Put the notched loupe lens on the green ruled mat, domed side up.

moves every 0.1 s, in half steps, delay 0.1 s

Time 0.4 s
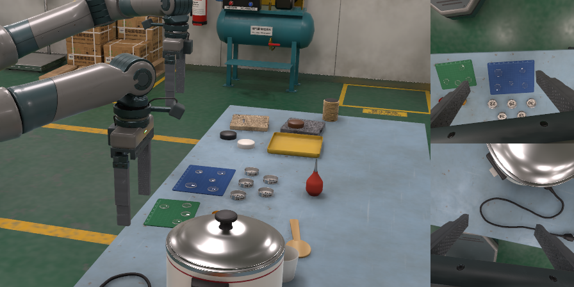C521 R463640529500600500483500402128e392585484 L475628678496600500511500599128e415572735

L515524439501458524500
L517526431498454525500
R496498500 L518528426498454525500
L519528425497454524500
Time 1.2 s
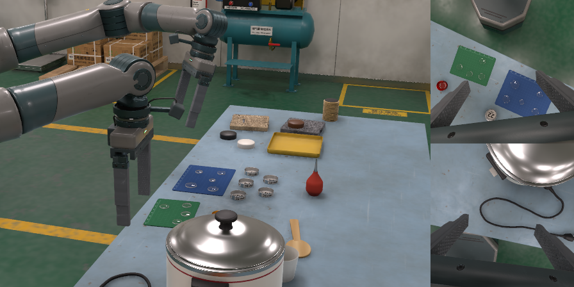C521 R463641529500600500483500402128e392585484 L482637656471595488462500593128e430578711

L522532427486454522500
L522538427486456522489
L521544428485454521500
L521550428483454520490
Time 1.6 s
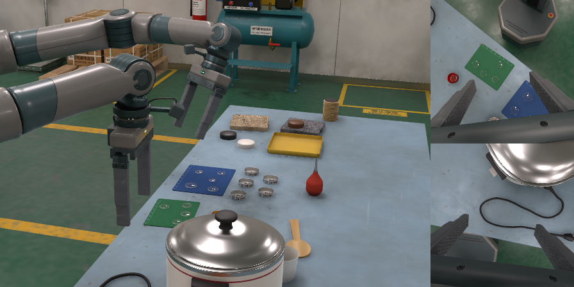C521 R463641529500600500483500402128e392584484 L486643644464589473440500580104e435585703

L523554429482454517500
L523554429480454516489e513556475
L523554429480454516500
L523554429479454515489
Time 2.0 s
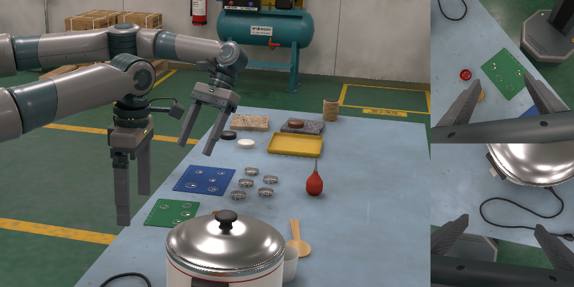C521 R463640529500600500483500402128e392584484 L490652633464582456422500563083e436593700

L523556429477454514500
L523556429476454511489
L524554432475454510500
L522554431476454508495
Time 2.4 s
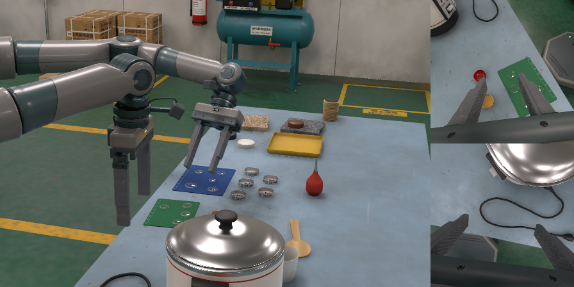C521 R463641529500600500483500402128e392584484 L494661621471573438409500542061e436603701

L523554434474454507500
L524554432473454505500e490566520
L523554434473454505500e482566524
L520556437473454502500e483576523
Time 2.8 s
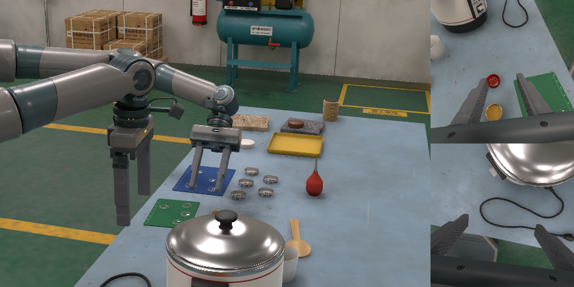C521 R463641529500600500483500402128e392585484 L498670610486563423402500518056e434613705

L517550447474456500500e475584529
L514540459477458500500e475576529
L509524475482468498500e481554523
L505512489
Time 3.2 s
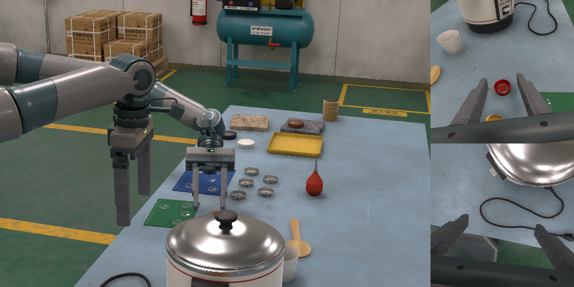C521 R463640529500600500483500402128e392584484 L501678603504552415400500495056e431624710

L500502496494492499500
hold
hold
hold
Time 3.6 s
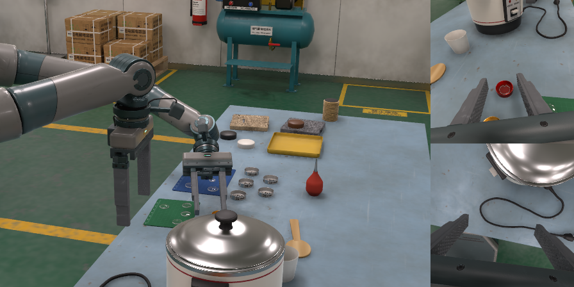C521 R463641529500600500483500402128e392585484 L501679602507550414400500492056e430626711

hold
L496498500
L496496500
L494496501
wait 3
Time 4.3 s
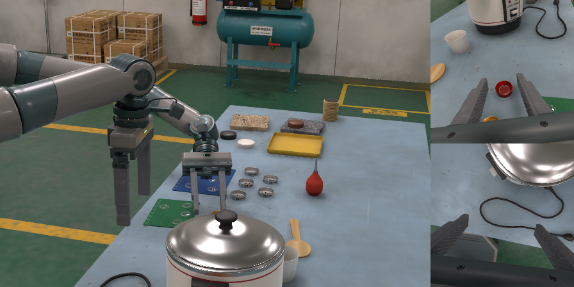C521 R463640529500600500483500402128e392585484 L501678602507550414400500492056e430626712

L497498498
L498506492
L498516485
L500530477
L501538472500498500497
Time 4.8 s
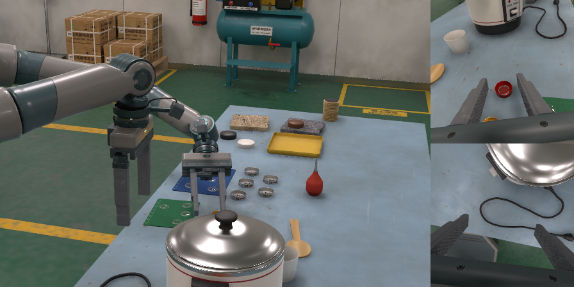C521 R463640529500600500483500402128e392585484 L501680601507550414400500492056e430627710

L502540475500498500497
L499534483500500500492
L500526493
L499516497
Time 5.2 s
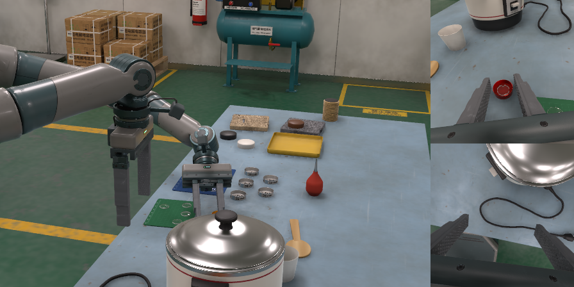C521 R463641529500600500483500402128e392585484 L501686597507550414400500491045e430631706

hold
hold
hold
L497498501500498500492
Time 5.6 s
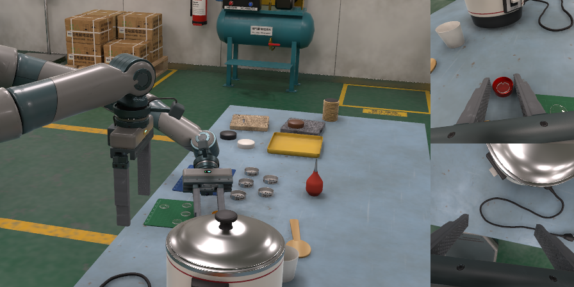C521 R463641529500600500483500402128e392585484 L501688597507550414400500492045e430632705

hold
hold
hold
L497498501500500500497
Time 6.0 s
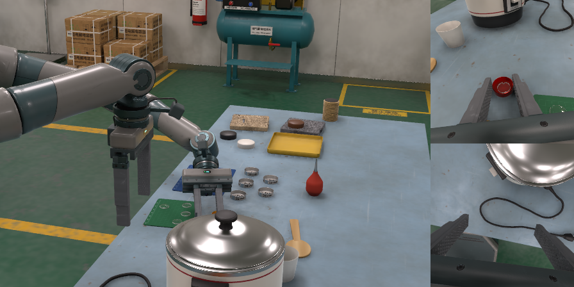C521 R463641529500600500483500402128e392585484 L501688597508550414400500491039e430632705

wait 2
L497488501503502499500
L497478501507504500500
L493462503519508500500
L487454509531514500500e527410479
L477458518540518499500
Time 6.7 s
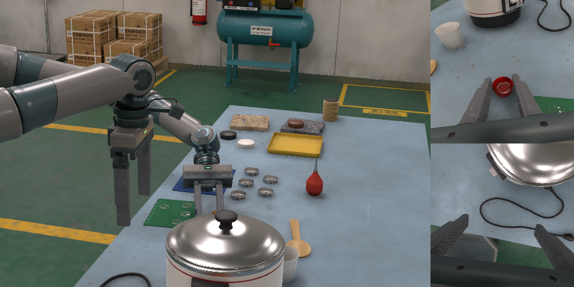C521 R463641529500600500483500402128e392585484 L501684597505556417400500494039e432625705

L468470529547518501500
L461484537548518499500
L456490541548518499500
L455494542546520498500
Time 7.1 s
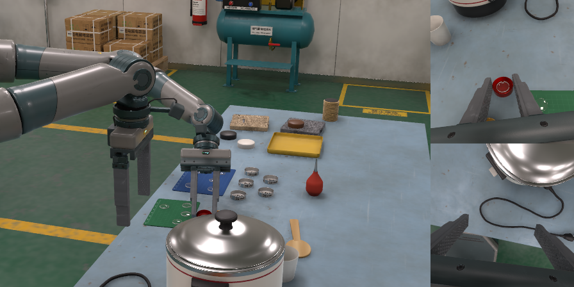C521 R463641529500600500483500402128e392584484 L495680602498575434400501504039e435609703

L452496543547520496500
L452498543547520496500
L452498543546520494500
L453496541546520494500e506428461
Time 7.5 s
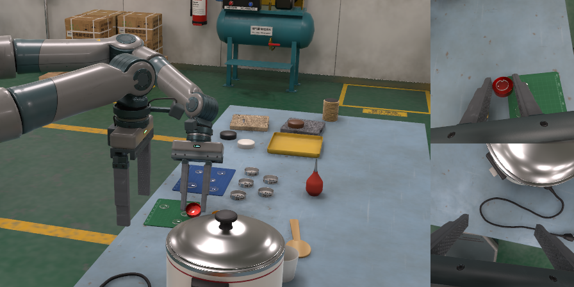C521 R463641529500600500483500402128e392584484 L488680609493589455401500515039e436597700

L453496541546520491500
L451496540546518491500
L451498540547518489500
L451502540545518488500
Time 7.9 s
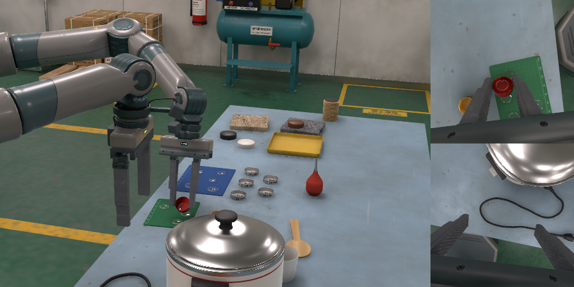C521 R463641529500600500483500402128e392585484 L481680615495598479403501526039e437586695

L451506540546520486500
L452510539545520485500
L456512536543518484500
L463510529540516485500
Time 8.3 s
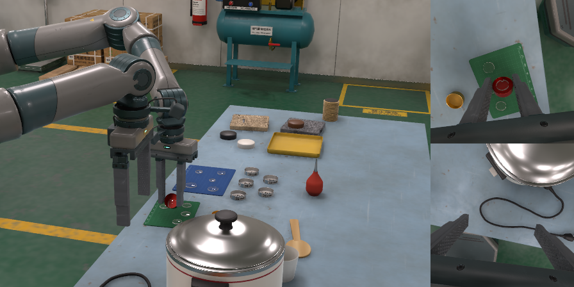C521 R463641529500600500483500402128e392585484 L474682621502600504407501536039e437578688

L473508521535514486500
L483504513522510490500
hold
L498498503504502498500
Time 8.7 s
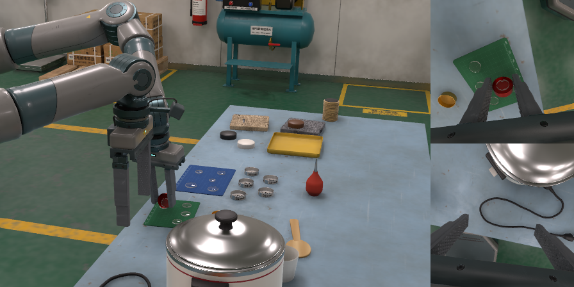C521 R463641528500600500483500402128e392585484 L470683624509598518409500542039e437574680

L498498503
hold
hold
L497502501509500496500e506514475
L497508501520500491500e508520453
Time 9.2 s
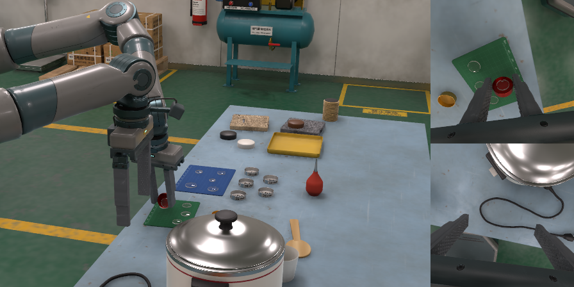C521 R463641529500600500483500402128e392585484 L470683624509598519409500542039e437574680

L497516498532500487500e511536434
L497520498537500483500e512550420
L497518498539500482500e509552418
L497512498538500481500e505546413
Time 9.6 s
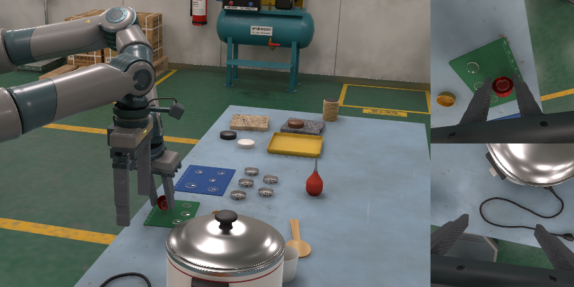C521 R463641529500600500483500402128e392585484 L470686624515593534409500542039e438580669

L498506499535500482500e502546421
L497502498534502483500e501550427
L497500498531502484500
L497498498527500486500
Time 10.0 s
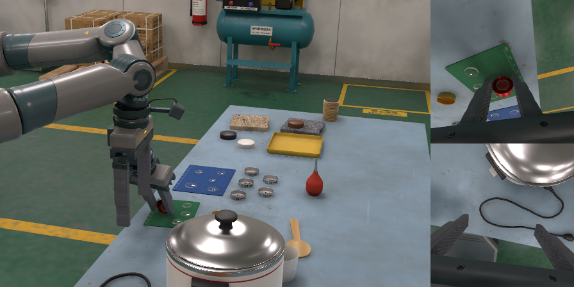C521 R463641529500600500483500402128e392585484 L470687623524582551409500542039e438587658

L497498501518500490500
hold
hold
L499498502
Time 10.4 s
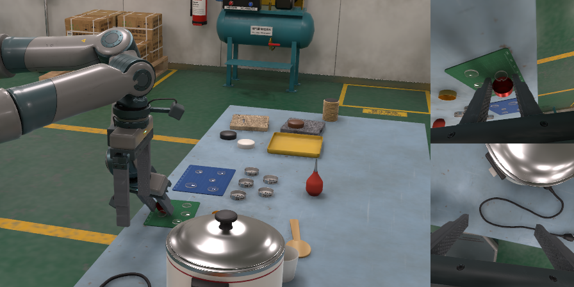C521 R463641528500600500483500402128e392585484 L470687623528575559409500542039e438588652

hold
hold
L500496504497500501500
L501494510493500503500
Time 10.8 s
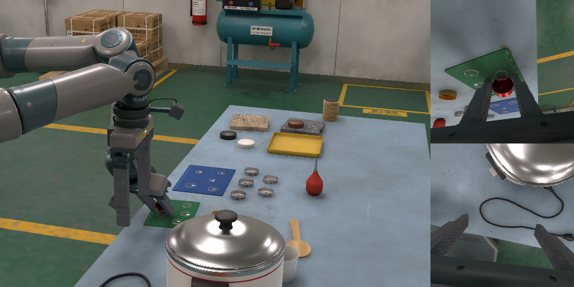C521 R463641529500600500483500402128e392585484 L470687623528575559409500542039e438588652

L504486517483500508500
L505476518470500514500
L507464516461496518500
L507458507457492520500
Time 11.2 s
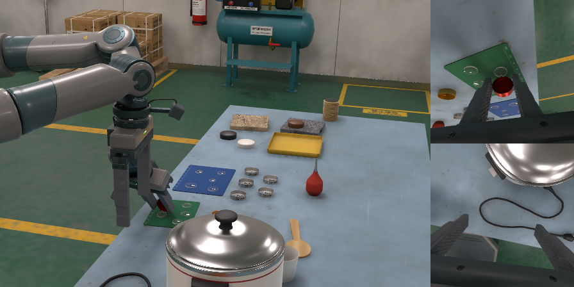C521 R463641528500600500483500402128e392585484 L471685625524582552409500542039e439585664

L514464497455488519500
L520472487455486519500
L528484478456486517500
L534492472454486516500e500526557
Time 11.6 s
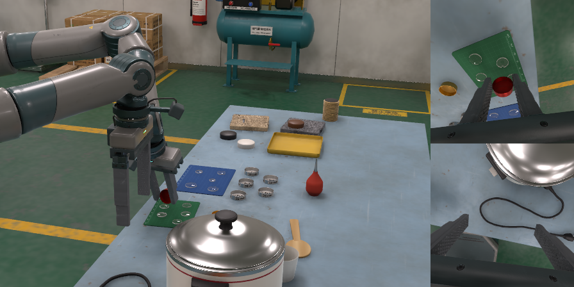C521 R463641529500600500483500402128e392585484 L473680624512594531407500537039e439584679

L536498468454484516500e500534549
L537500467454484514500e500540545
L537500467452484512500e499544547
L537502467453484511500
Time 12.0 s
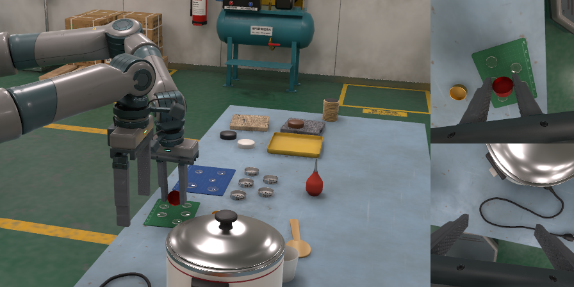C521 R463641529500600500483500402128e392585484 L479679619501600508404499529039e439589687

L537500467453484511500
L537502467454484509500
L537500467453484508500
L537502467451484507500
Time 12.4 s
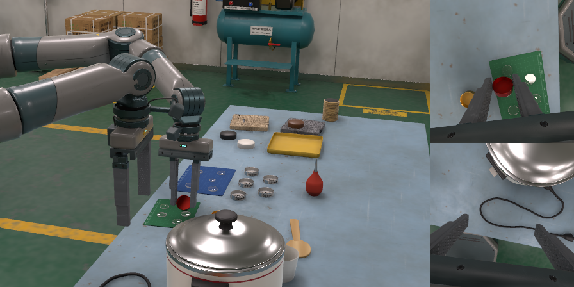C521 R463641529500600500483500402128e392584484 L485680613496598482402499520039e438597693

L536502466451484507500
L536502466452484505500
L537502464453482504500
L537502464453482504500
